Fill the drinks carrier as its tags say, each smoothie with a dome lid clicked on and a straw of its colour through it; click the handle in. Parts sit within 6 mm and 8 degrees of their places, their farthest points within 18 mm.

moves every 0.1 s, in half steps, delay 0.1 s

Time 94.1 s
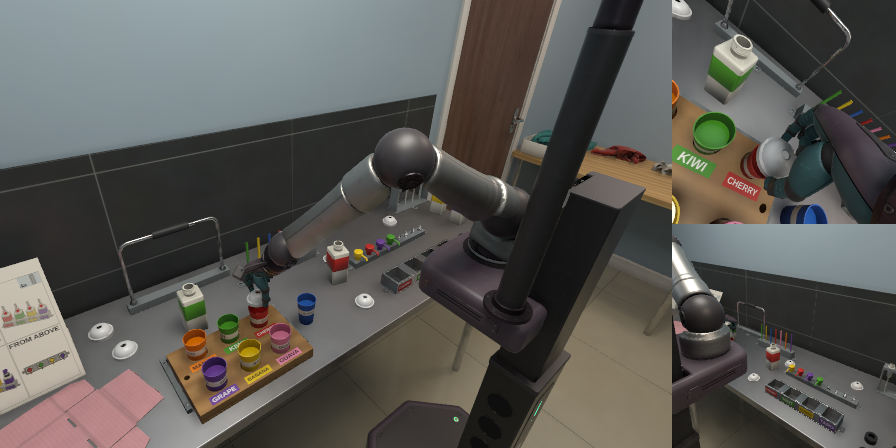C531 R457674445500600500435500576035t515510624i515577625m506544566r491541559l479541554e531557401

R499532504
R501534506
R500530503
R502526501
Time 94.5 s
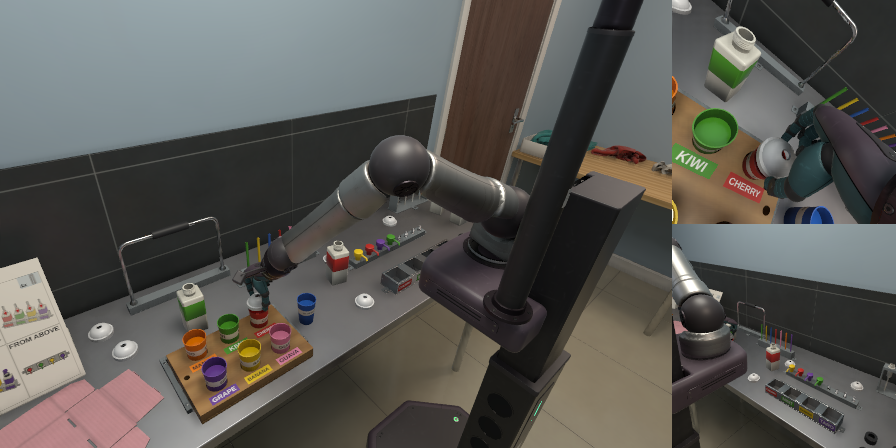C531 R457679446500600500435500576035t515510624i515577625m506544566r491541559l479541554e529561400

R503516500
hold
hold
hold
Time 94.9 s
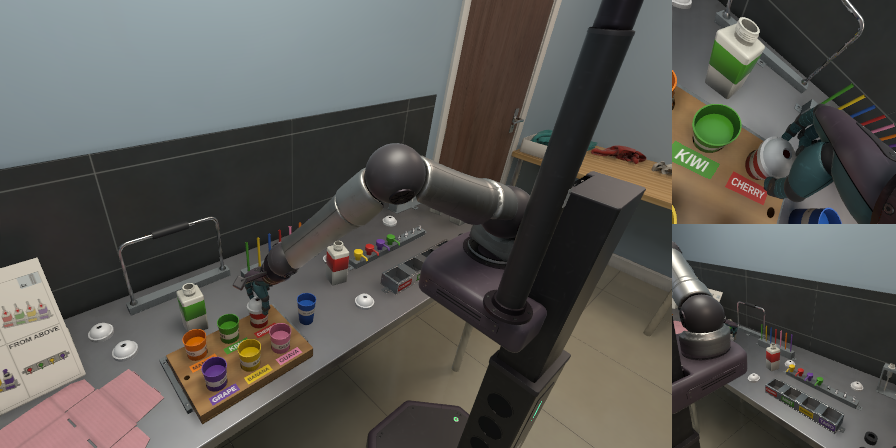C531 R457681446500600500435500576036t515510624i515578625m506544566r491541559l479541554e529563400

R503498500
R503496500
R503494500
R504496498
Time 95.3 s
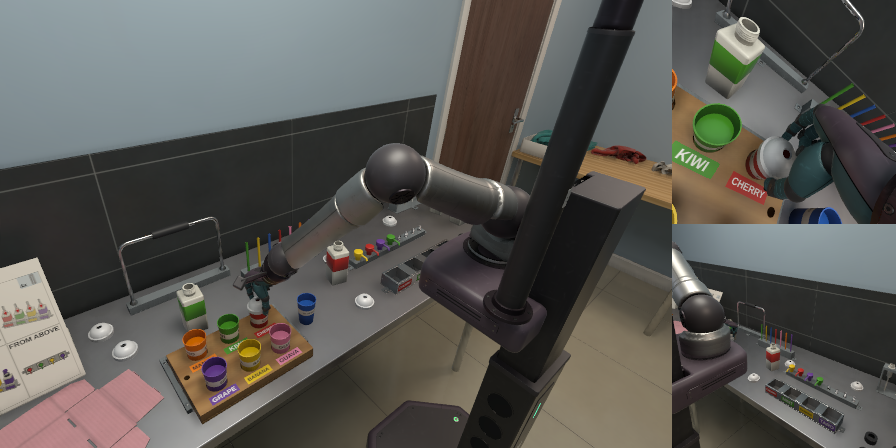C531 R457681446500600500435500576037t515509624i515578625m506544566r491541559l479541554e529563400

R504498498
R503502500
R503504500
hold
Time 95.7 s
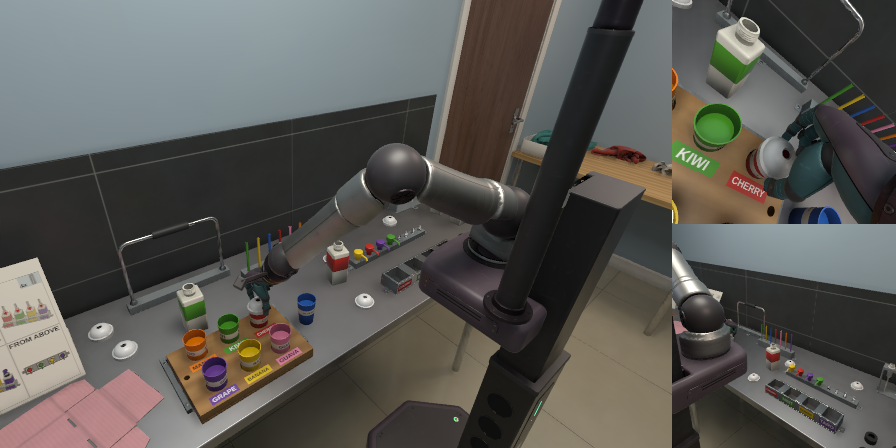C531 R457681446500600500435500576037t515509624i515578625m506544566r491541559l479541554e529563399

hold
R503498500
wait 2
R503496500t501503500i500497500
Rt499500500i500499500
